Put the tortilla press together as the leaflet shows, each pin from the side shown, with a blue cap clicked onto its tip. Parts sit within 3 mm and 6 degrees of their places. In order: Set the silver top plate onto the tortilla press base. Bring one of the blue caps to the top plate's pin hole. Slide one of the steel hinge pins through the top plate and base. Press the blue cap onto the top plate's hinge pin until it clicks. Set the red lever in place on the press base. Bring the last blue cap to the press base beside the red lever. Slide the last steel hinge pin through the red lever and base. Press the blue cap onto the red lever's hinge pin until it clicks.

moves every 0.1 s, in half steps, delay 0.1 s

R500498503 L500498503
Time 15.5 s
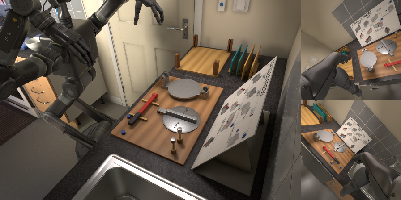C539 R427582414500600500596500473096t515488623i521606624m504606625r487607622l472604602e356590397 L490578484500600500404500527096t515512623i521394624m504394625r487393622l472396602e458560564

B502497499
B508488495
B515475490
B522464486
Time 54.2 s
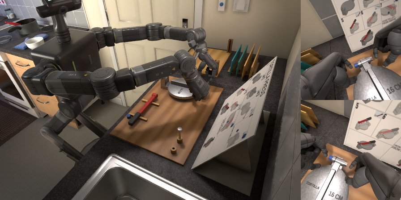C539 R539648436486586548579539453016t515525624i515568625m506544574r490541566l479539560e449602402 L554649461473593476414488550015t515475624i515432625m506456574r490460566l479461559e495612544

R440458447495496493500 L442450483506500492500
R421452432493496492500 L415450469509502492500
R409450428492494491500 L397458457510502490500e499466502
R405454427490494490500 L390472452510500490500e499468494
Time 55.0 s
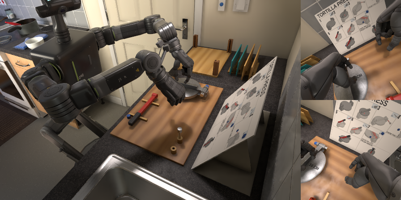C539 R512633412494592539585525454016t515525624i515568625m506544574r490541566l479539560e421592365 L524636449484598485413494550015t515475624i515432625m506456574r490460566l479461559e494601544

R401462429492492491500 L389502443510502490500
R401464429492494491500e390502452 L389508443509500489500e498474419
R402464430492494491500e384500459 L391514444509500489500
R402464430492494491500 L396524448509502489500
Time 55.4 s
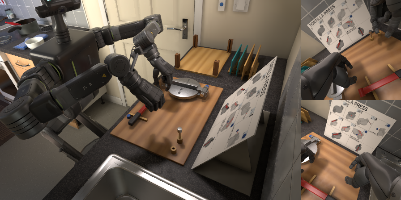C539 R490625395500595532589515457016t515525624i515568625m506544574r490541566l479539560e399593352 L499637435492599493414497550015t515475624i515432625m506456574r490460566l479461559e495596530

R402464430492494491500 L405532453509502492500
R404466431492496491500 L427538463507500495500
R404464431493496492500 L452534477504500495500
R406464436495496493500 L475522490
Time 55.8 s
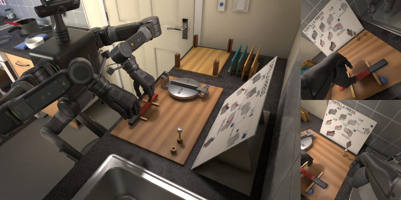C539 R469618380506596527591505459016t515525624i515568625m506544574r490541566l479539560e375596347 L480643425499600499414500551015t515475624i515432625m506456574r490460566l479461559e492595511

R409464438497496495500
R424470448497498498500 L498500503
R446478462498498499500
R471486479
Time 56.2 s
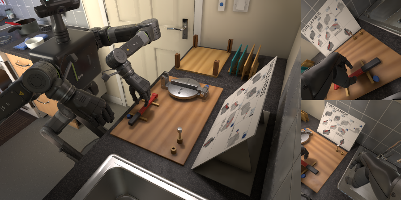C539 R451612366510596524592500461016t515525624i515568625m506544574r490541566l479539560e356601348 L477646424500600500414500551015t515475624i515432625m506456574r490460566l479461559e491596508

R489492491
hold
R500498503
hold
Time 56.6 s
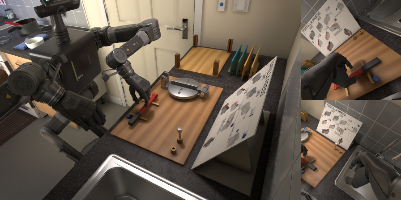C539 R447610363510596524592500462016t515525624i515568625m506544574r490541566l479539560e353602348 L477646424500600500414500551015t515475624i515432625m506456574r490460566l479461559e491596508

L499498502
hold
R499498504 L500500503
R501498506 L502500504
hold
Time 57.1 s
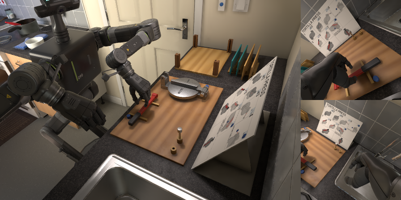C539 R447610363510596524592500462016t515525624i515568625m506544574r490541566l479539560e353602348 L477646423500600500414500551015t515475624i515432625m506456574r490460566l479461559e491596508

hold
hold
L500508503
L500518503
L499528504
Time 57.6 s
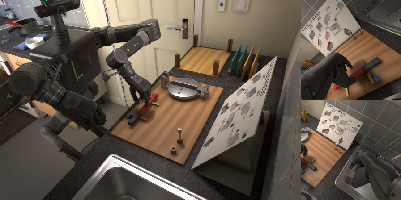C539 R448610363510596524592500462016t515525624i515568625m506544574r490541566l479539560e353602348 L477646424500600500414500551015t515475624i515432625m506456574r490460566l479461559e491597508

L499530502
L499528502
L499520502
L500508503
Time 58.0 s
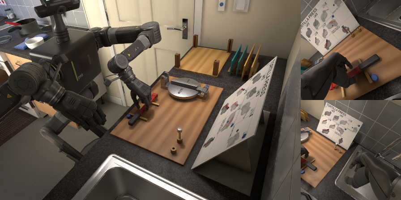C539 R448610363510596524592500462016t515525624i515568625m506544574r490541566l479539560e353602348 L477653424500600500414500551015t515475624i515432625m506456574r490460566l479461559e492600508

hold
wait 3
Lt500497500i500502500
Lt500495500i500504500
hold
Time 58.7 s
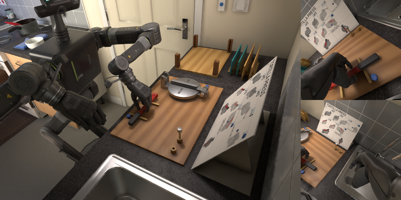C539 R448610363510596524592500462016t515525624i515568625m506544574r490541566l479539560e353602348 L477655424500600500414500551015t515474624i516432625m506456574r490460566l479461559e492601508

Lt500495500i500504500
Lt500496500i500504500
Lt500496500i500504500
Lt499500500i500505500
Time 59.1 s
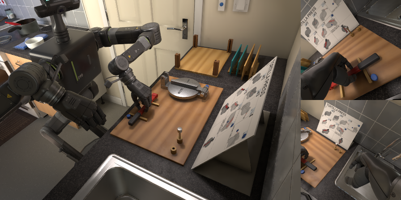C539 R448610363510596524592500462016t515525624i515568625m506544574r490541566l479539560e353602348 L477655424500600500414500551007t516469625i516437625m506456574r490460566l479461559e492601508

Lt500495498i501505498
Lt501484494i502515494m500500498r500500497l500499498
L498500503t503473489i504523489m500500497l501500497
L498498503t503472489i505525489r500500497
L499490502m500500497r500500497l501499497
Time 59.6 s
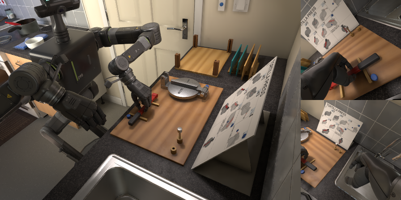C539 R448610363510596524592500462016t515525624i515568625m506544574r490541566l479539560e353602348 L477655424500600500414500551004t515467624i516439625m506456573r490460565l478461558e492601508

L500480503m500500497r500500497l501499498
L509458507500498500500m500500497l501500498e499472507
L520438516500492503500i505525489m500500497r500500497l500500498e500464516
L539422528501480506500e500460523
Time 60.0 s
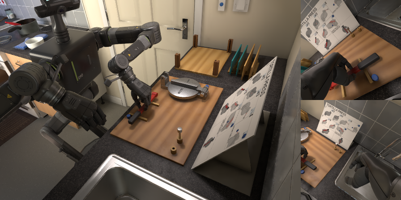C539 R448610363510596524592500462016t515525624i515568625m506544574r490541566l479539560e353602348 L478652424500600500414500550003t515466624i515439625m507456569r490460561l479460555e492599508

L556422542501466508500m500500497r500499497l500500498e501462531
L570434550500452510500e501468531
L575450554501442511500m500500497r500499498l500499498e500476526
L573460553500438513500
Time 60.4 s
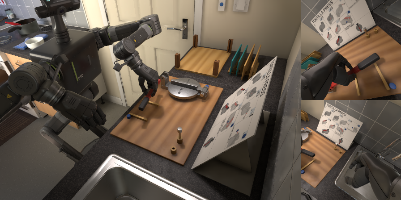C539 R448610363510596524592500462016t515525624i515568625m506544574r490541566l479539560e353603348 L488637431494600500405495530003t515466624i516439625m507456566r490459558l479460553e492592515

L571468551499438514500e499476520
L569478552497438513500m500499498r499499499l500499499e494466521
L567480551496436512500e491460524
L564482551493436512500e494472521
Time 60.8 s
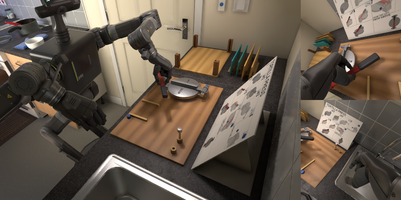C539 R448610363510596524592500462016t515525624i515568625m506544574r490541566l479539560e353603348 L503631442485599494402485486003t515466624i516439625m507456564r490459557l478459551e492587520

L564486551493436512500r500498499e495480519
L564490551491438511500e496482515
L563492550490438510500e500494513
L558500546489442507500e503504512
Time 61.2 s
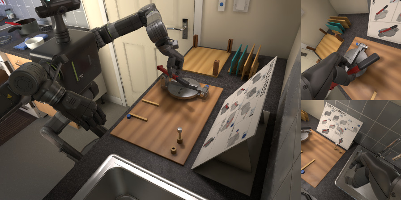C539 R448610363510596524592500462016t515525624i515568625m506544574r490541566l479539560e353603348 L517629451482597481420475445004t515466624i515439625m507455562r490457556l478458551e491582524

L551508543491446505500
L540510534492458504500
L525510523495472503500
L511504511497486500500
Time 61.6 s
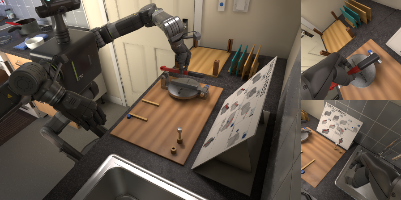C539 R448610363510596524592500462016t515525624i515568625m506544574r490541566l479539560e353603348 L528631459487594469447467422004t515466624i515439625m507455562r490457555l478458551e492584527

hold
hold
hold
hold
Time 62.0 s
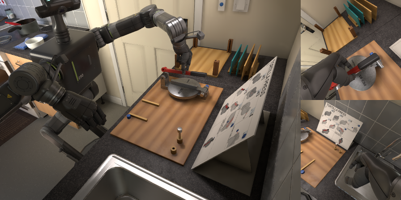C539 R448610363510596524592500462016t515525624i515568625m506544574r490541566l479539560e353603348 L529632460489594467452466419004t515466624i515439625m507455562r490457555l478458551e492585528

L499496504
hold
L498496506
hold
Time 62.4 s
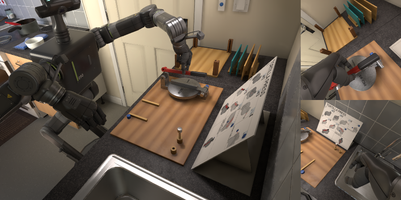C539 R448610363510596524592500462016t515525624i515568625m506544574r490541566l479539560e353603348 L529632460489594467452466419004t515466624i515439625m507455562r490457555l478458551e492585528

hold
hold
L500504500502500501500
L500512497503500500500
L498516499
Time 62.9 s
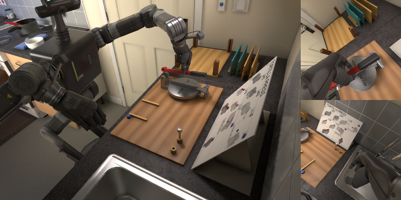C539 R448610363510596524592500462016t515525624i515568625m506544574r490541566l479539560e353603348 L529632460489594467452466419004t515466624i515439625m507455562r490457555l478458551e492585528

L499514502
L501510506
L501504508
L501498508
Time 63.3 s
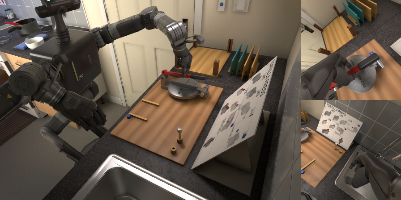C539 R448610363510596524592500462016t515525624i515568625m506544574r490541566l479539560e353603348 L529636460489594468452467419004t515466624i515439625m507455562r490457555l478458551e493587527

L501498508501500498500
L499502502509500495500
L495506496519500489500
L493510489526500487500e490482449
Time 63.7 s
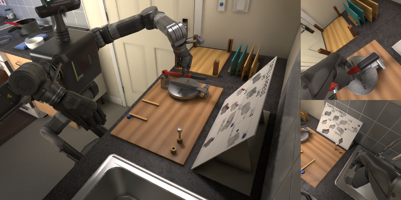C539 R448610363510596524592500462016t515525624i515568625m506544574r490541566l479539560e353603348 L530637461490595471452470418004t516466624i515439625m507455562r490457555l478458551e493587527

L492514488531500486500e484478439
L492516491530502488500e487488436
L494518495527502491500e489500443
L497516500519500495500e494506457
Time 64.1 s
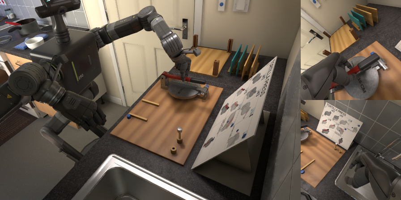C539 R448610363510596524592500462016t515525624i515568625m506544574r490541566l479539560e353603348 L529641458499600491449491414004t515466624i515439625m507455562r490457555l478458551e490584515

L499510502513500500500
hold
hold
hold
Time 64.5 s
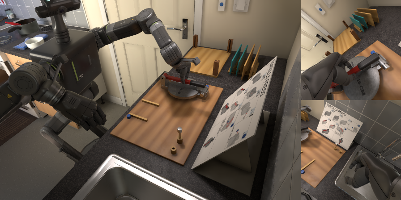C539 R448610363510596524592500462016t515525624i515568625m506544574r490541566l479539560e353603348 L529644459500600501449501414004t515466624i516439625m507455562r490457555l478458551e489585510

hold
hold
L497498500
L498498499
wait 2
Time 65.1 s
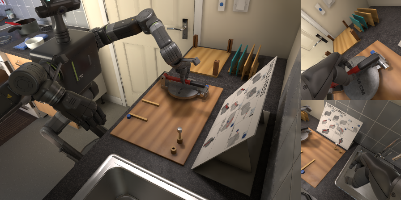C539 R448610363510596524592500462016t515525624i515568625m506544574r490541566l479539560e353603348 L529644458500600501449501414004t515466624i515439625m507455562r490457555l478458551e489586509

hold
L499500504t501487496i502513496
L499502504t501500500i500501500
Lt500501500i500499500
Lt500502500i500499500
Lt500502500i500498500
Lt500502500i500498500
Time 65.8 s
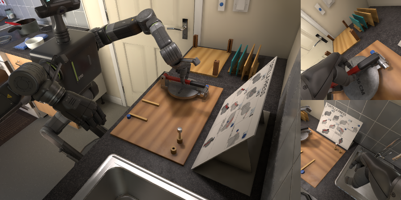C539 R448610363510596524592500462016t515525624i515568625m506544574r490541566l479539560e353603348 L529644458500600501449501414007t515468624i515437625m507455562r490457555l478458551e489586509

Lt500507500i500494500m500501504r500502504l500501503
L499496502t500506500i500496500
L497488500t500504500m500502508r500502507l501502506
L493478499m500501507r500500504l501501503
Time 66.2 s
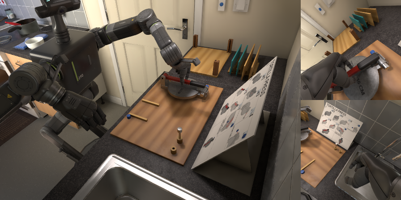C539 R448610363510596524592500462016t515525624i515568625m506544574r490541566l479539560e353603348 L529644458500600501449501414015t515474624i515432625m507456566r490459559l478459553e489586509

L479466491502506501500m500500503r500500503e489474489
L461462479503516502500m500500502r500500502l500500502e481460485
L435470463505530507500m499500502r500500502e478458480
L418482453508546509500r500500502
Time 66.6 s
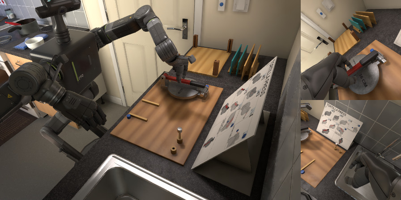C539 R448610363510596524592500462016t515525624i515568625m506544574r490541566l479539560e353603348 L523638455499600503443501418015t515475624i515432625m507457571r490459563l478461557e487581508

L413496449511556511500m500500502r500500502l500500502
L417504450514562511500m500499502
L420508452516564512500r500501501
L422510454517566511500r500501501l501500501e480490467
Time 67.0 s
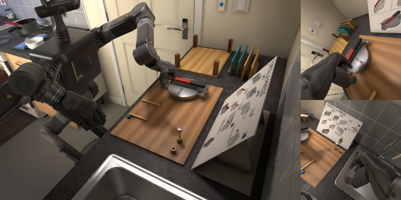C539 R448610363510596524592500462016t515525624i515568625m506544574r490541566l479539560e353603348 L506638444494599513415502448015t515475624i515432625m506457574r490459565l478461559e484577503

L424512455518566506500
L424514458518566504500e485504465
L424514458518564504500e497532465
L425516459519564502500e504552465
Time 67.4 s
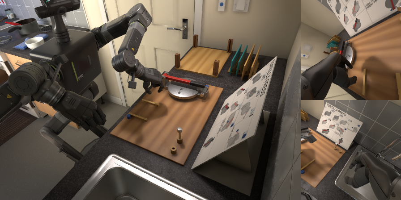C539 R447610363510596524592500462016t515525624i515568625m506544574r490541566l479539560e353603348 L490640435500596528400502493016t515475624i515432625m506456574r490460566l479461560e480576497

L428516459518564499500e497548459
L427518460518566496500
L427518460518566494500e479518458
Re496496502 L427520463515564491500e480524461
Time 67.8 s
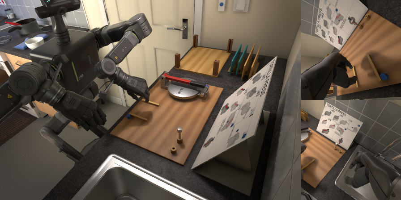C539 R448610363510596524592500462016t515525624i515568625m506544574r490541566l479539560e353603348 L476644426517591538408501539016t515475624i515432625m506456574r490460566l479461560e479584489

Re494498501 L428524466515562491500e486536463
L437524470513556490500e489540469
L452524477509544492500e491542473
L468516485505530494500e495532483
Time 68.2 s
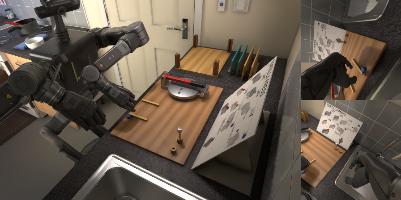C539 R447610363510596524592500462016t515525624i515568625m506544574r490541566l479539560e353602348 L464648419536586536429500571016t515475624i515432625m506456574r490460566l479461560e476590482

L484508495502516497500e499524492
Le501510498
hold
hold
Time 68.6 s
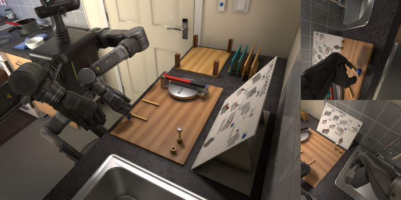C539 R447610363510596524592500462016t515525624i515568625m506544574r490541566l479539560e353602348 L460651417544584533440500580016t515475624i515432625m506456574r490460566l479461560e476595480

hold
hold
L502506501
L503514500
L502524501499498502500e504528498
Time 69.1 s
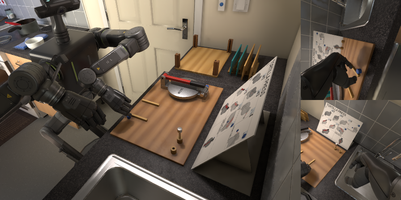C539 R447610363510596524592500462016t515525624i515568625m506544574r490541566l479539560e353602348 L460652417544584533440500580016t515475624i515432625m506456574r490460566l479461560e476595480

L502528501e504546495
L502524501
L500516503
L500506503
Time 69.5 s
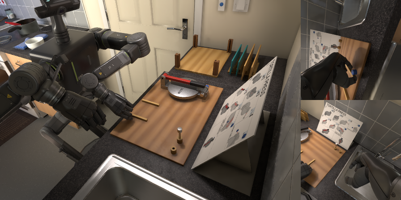C539 R448610363510596524592500462016t515525624i515568625m506544574r490541566l479539560e353602348 L460657417543584533439500579016t515475624i515432625m506456574r490460566l479461560e477602479

hold
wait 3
Lt500497500i500502500
Lt500495500i500505500
hold
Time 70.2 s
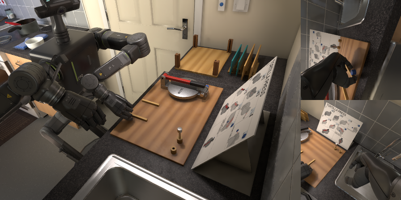C539 R447610363510596524592500462016t515525624i515568625m506544574r490541566l479539560e353602348 L460658417543584533439500580014t515474624i515432625m506456574r490460566l479461560e477602479

Lt500495500i500505500
Lt500496500i500505500
Lt500496500i500505500
Lt500496500i501506500
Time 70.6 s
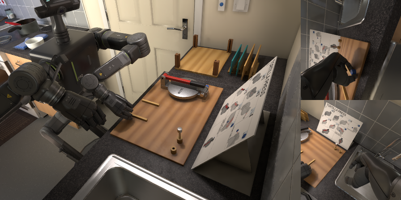C539 R447610363510596524592500462016t515525624i515568625m506544574r490541566l479539560e353602348 L461658417543584533439500580007t515469625i515437626m506456574r490460566l479461560e477602479

Lt500498499i500504499
Lt500493498i501507498m500500498r500500498l500500498
Li501508497m500500497r500500497
Li501506498l500500497
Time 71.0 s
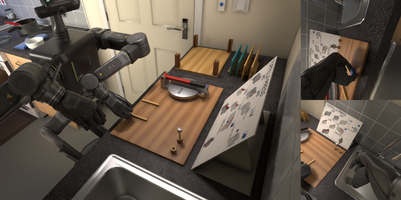C539 R447610363510596524592500462016t515525624i515568625m506544574r490541566l479539560e353602348 L461658417543584533439500580005t515468624i515439626m506456574r490460565l479461559e477602479

Lt501494499i501505499m500500497r500500497
Lm500500497l500500498
Lm500500497r500499498l500499498
L499500502
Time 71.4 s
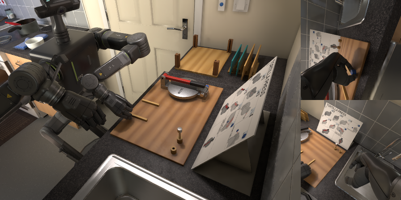C539 R447610363510596524592500462016t515525624i515568625m506544574r490541566l479539560e353602348 L460658417543584533439500580005t515468625i516439626m506456570r490460562l479461556e477602479

hold
R509500505497500500500 L500494503
R525506510496498502500 L500486503
R555516518488496506500 L505462507
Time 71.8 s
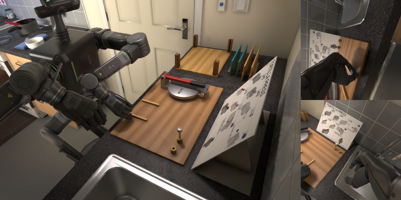C539 R449611363510597523592500462016t515525624i515568625m506544574r490541566l479539560e353602348 L460657417543584533439500580005t515468625i516439626m506456569r490459561l478460555e477602479

R584526526478492508500 L509430515499500502500
R606532533467488512500e611462496 L522402530495498506500e517434539
R617536536459484513500e626458505 L540388549492494514500e522394576
R621536540450482514500 L557388570486488524500e530384613
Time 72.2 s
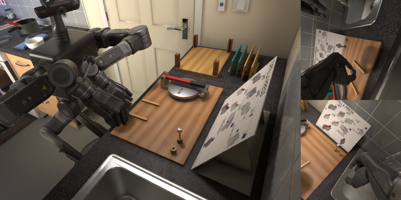C539 R466617368502600507595501468016t515525624i515568625m506544574r490541566l479539560e370597347 L463642420540586531439500579005t515468625i516439626m506456569r490459561l478460555e479595484

R620538542444480512500 L567400589477484535500e546432648
R619540540440478511500 L578422605471480546500e556492671
R617542539439476510500 L586442614466476552500i501506498m500500499r500500499
R613546538438476507500 L591460618460472557500t501493498i501507498r500499499
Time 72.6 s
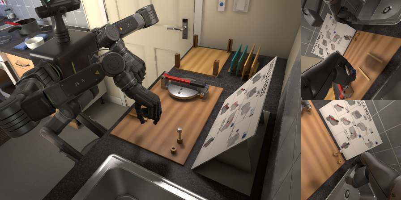C539 R488624373494596473598500481016t515525624i515568625m506544574r490541566l479539560e399590353 L475625436517596521432496573005t515468625i516439626m506456569r490459561l478460555e489581513

R605550535438478504500 L592478619457472558500t501492498i501508498m500500498r500499498l500500499e515598693
R586544530448480502500 L592496619453472557500m500500498l500500498e487602684
R558534520463486501500 L587512615452472554500m500500498r500499498
R529522508478492498500 L582528613451470553500i501508497m500500498l500499498
